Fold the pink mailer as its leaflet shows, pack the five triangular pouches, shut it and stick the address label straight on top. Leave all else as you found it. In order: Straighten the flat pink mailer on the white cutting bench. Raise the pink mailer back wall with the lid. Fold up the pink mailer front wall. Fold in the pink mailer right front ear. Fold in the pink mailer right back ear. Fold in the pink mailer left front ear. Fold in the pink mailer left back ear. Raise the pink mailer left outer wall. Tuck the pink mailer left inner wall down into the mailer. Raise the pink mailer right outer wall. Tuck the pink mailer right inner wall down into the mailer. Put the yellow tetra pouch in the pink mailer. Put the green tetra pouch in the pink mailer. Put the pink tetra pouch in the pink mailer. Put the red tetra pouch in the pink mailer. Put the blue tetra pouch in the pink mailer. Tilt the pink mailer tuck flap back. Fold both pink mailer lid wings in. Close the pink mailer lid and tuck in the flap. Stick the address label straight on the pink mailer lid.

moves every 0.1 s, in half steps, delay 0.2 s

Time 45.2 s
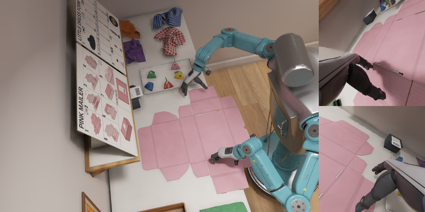C554 R512838520527594479404527495096t515488623i521606624m504606625e565808587 L543845418502600494594496465082t515501625i521406627m504402625e600823354

R467490503472522473500 L514498594498558508500
R467490503472522473500 L514500594497558507500
R469490502470522474500 L514500594497558507500
R468490501470522474500 L514500594498558508500
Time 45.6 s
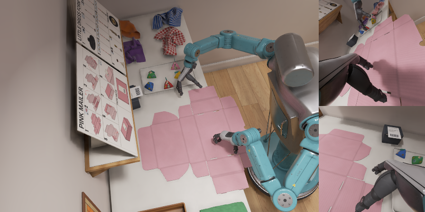C554 R506835519539580454411545502096t515488623i521606624m504606625e563810584 L546845438494600493571499429088t515505625i521405627m504401625e591825362

R468492501469522472500 L514498594498558508500
R469492500469522472500 L513498592498556508500
R471494501470522474500 L511512573499544505500
R471492501470522474500 L505534536501522502500
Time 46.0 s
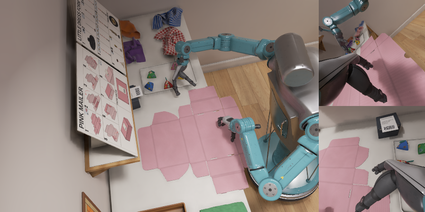C554 R499832519544558431423563503096t515488623i521606624m504606625e560812581 L549845458485599495535500406088t515505625i521404627m504401625e580826374

R471492499472522473500 L502542508501506502500
R471492499472522473500 L501534497
R471492499470522474500 L502524499499498505500
R472492500469522472500 L500518500499498510500
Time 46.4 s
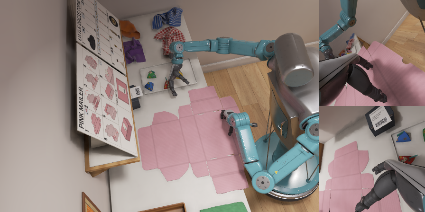C554 R493829518541532414437578499096t515488623i521606624m504606625e558814577 L550850468482598497515500401088t515506625i521404627m504401625e578828381

R473492498469522472500 L502516499499500514500i501495498
R473494498470522474500 L502518499497500518500i501493498
R478514494476518479500 L502520499496500516500t500498500m500501500
R488548491485510486500 L501516497498500515500t500490501i500498499m500503500
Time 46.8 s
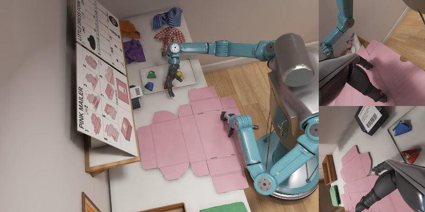C554 R486826518530503405453588489096t515488623i521606624m504606625e556816573 L550853468475597498515502401088t515506625i521405627m504401625e580831380

R495556491e504518491 L501514497497498511500t500483502i500505501m500505501
R498532497 Lt500482502i500505501
Lt501487502i500501500
Lt501493501i500496499m500504500
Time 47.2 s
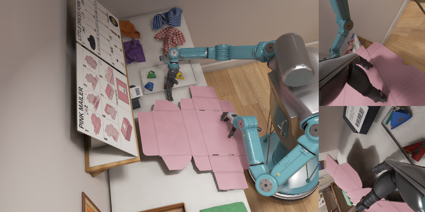C554 R483833516521488403462590481096t515488623i521606624m504606625e556820570 L551855468464593496515502401085t515504625i521406627m504401625e582833379

Lt501497501i500494499m500503501
Lt501498500i500493498m500502500
Lt501499500i500493498m500501500
R496500498 Li500496499
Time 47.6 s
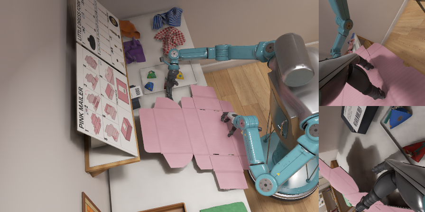C554 R483834516521489403461590481096t515488623i521606624m504606625e556820570 L551855468464593495516501401078t514499626i521409628m504403625e582833379

Lt501499500i500495499
Lt501501500i500495499m500500501
Lt501502500i500495499m500499501
Lt501503500
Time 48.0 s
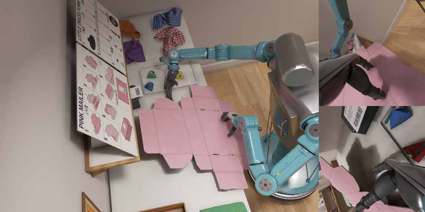C554 R483833516521489403461590481096t515488623i521606624m504606625e556820570 L551855468464593495516501401080t514499625i521405627m504403625e582833380

Li500498499
R499502494499500498500
R505506465495500499500 Lt501500500i501500500
R511510433490500499500 Lt501498500i500499500m501500500
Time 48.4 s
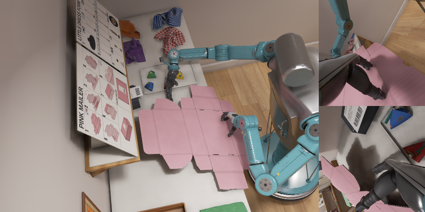C554 R483833516521489403461590481096t515488623i521606624m504606625e556820570 L551855468464593496515501401082t514500626i521402626m504404625e582833379

R515510416489500497500 Li500499500
R514512415489500497500
R514512415489500497500 Lt501499500i500499500
R513510420490500499500 L495510496t501501500i500498499m500499500
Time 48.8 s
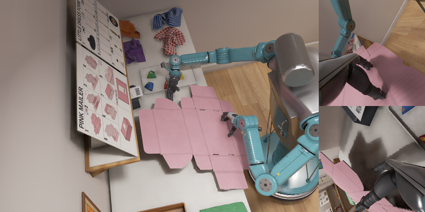C554 R485835504521483404462590476096t515488623i521606624m504606625e557825567 L551855468464593495516501401081t514499625i521403627m504403625e582833379

R509506448493500500500 L495500499t501502500
L494488501500500500500t501503500i500497499
L492476502500500504500m500499500
L487472501500500512500t499500500i500496499
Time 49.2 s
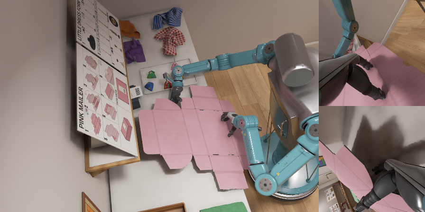C554 R488836489521476405463588470096t515488623i521606624m504606625e557831561 L551855468464593495516501401081t515499625i521404627m504403625e581833380

L462474502498500524500t499504499i500496498m500498500
L436482506496500533500i500497498
L430500507497498537500m500499500
Ri500499500 L442514504495498535500
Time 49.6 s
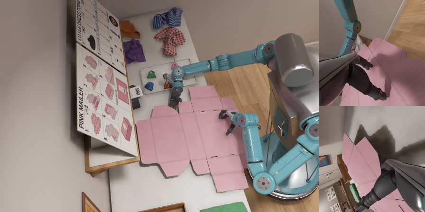C554 R487836489521476405463588469096t515488623i521606624m504606625e557831561 L546849469455589494516502401085t516502625i521403627m504402625e579830381

L469524502498500527500i501496498
R503500501499500503500 L491528501498500515500i501495498
R514502503496498516500 L500528500i501492497
R526502508490494529500 L499532498498500501500i501491497
